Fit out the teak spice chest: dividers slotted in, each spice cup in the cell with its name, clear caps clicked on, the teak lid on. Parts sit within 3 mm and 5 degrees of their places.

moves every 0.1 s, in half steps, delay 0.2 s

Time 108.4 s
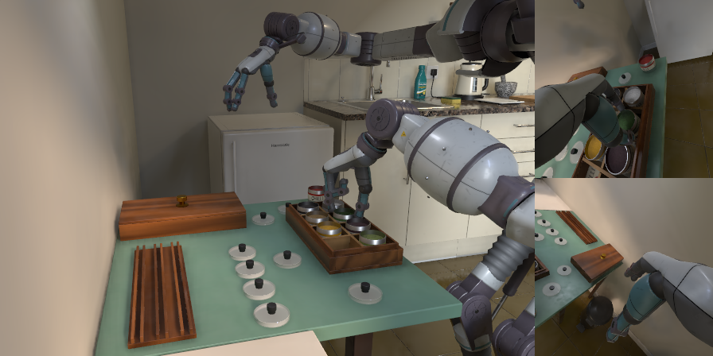C516 R490539578500600500417500444119t521486652i530630654m506630655e593500671 L545592493501600501575500434034t521480653i522408655m509444578e623570383

Lt500498500i500500499m500502508
Lt500498500i500501500m500502509
Ri499500500m500492500 Lm500500509
Ri496500500m500468494
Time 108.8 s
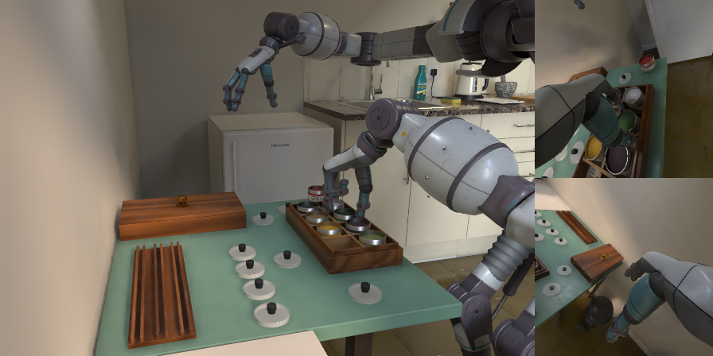C516 R490539578500600500417500444119t521486652i530630654m506630655e593500671 L545591493501600501575500434038t521482653i521403655m509445583e623570383

Ri493500499m501439471 Lm500499504
Ri493500499m502438446
Rm502463453
hold
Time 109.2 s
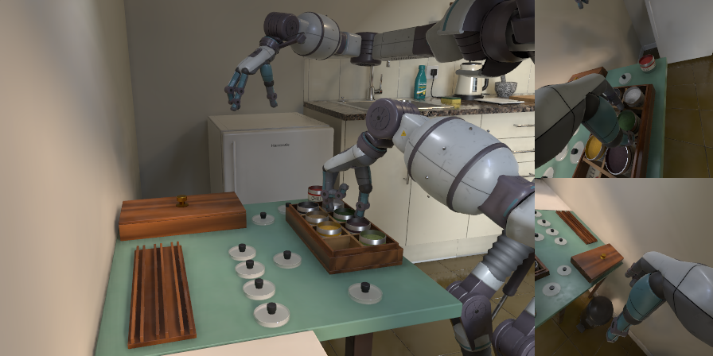C516 R490539578500600500417500444104t521486652i526629653m506592645e593500671 L545591493501600501575500434036t521481653i521403655m509446592e623570383

Rm501497491
Rm501499493
hold
Rt500501500i500493502 L500498500
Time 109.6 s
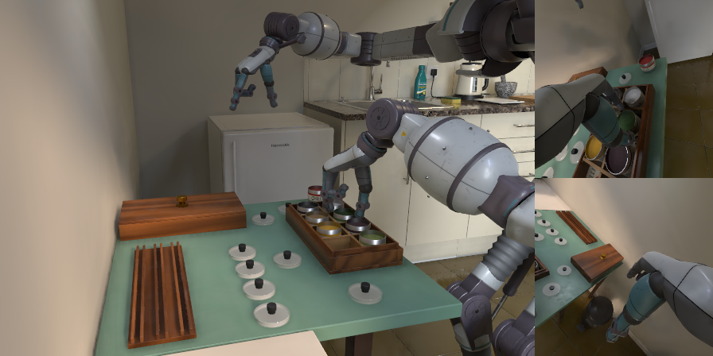C516 R490539578500600500417500444086t521486652i521629653m508555598e593500671 L545591493501600501575500434037t521481653i521403655m509445592e623570383

R514514490t500504501i500489502 L500478500
R530532478t500507501i500487501 L500450498
R547550467t500509501i500488500 L500432476500496500500
R559560457t500510501i500490500 L499430446498492500500e497456460
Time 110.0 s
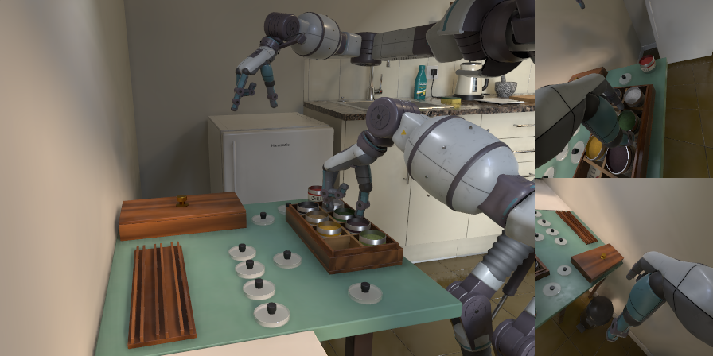C516 R491540578500600500417500445080t522488652i521623654m509555593e594500671 L545589493501600501575500434037t521481653i521403655m509445592e622569383

R565566451t500511500i500490500 L497444418500488500500
R567568451t500511500i500494500 L496462400500486500500
R567568451t500511500i500495500 L496474394500484498500
R565568453t500510500i500495500 L496476392500484498500
